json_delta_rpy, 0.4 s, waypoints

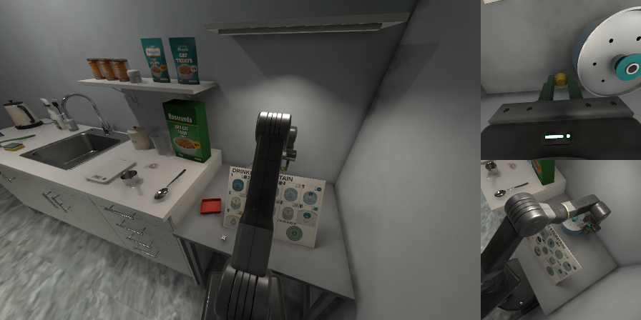R 689 -214 143, 0 0 -100, 28 96 0, 25. Base. Camera -79 3 720, 82 4 -57, 5 -100 0

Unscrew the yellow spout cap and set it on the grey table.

{"arm": {"position": {"x": -18.2, "y": -98.8, "z": -73.8}, "rotation": {"roll": -0.3, "pitch": -0.1, "yaw": 0.0}, "grip": 0.00}, "base": {"forward": 0.1, "left": -0.1, "turn_left": 0.0}}
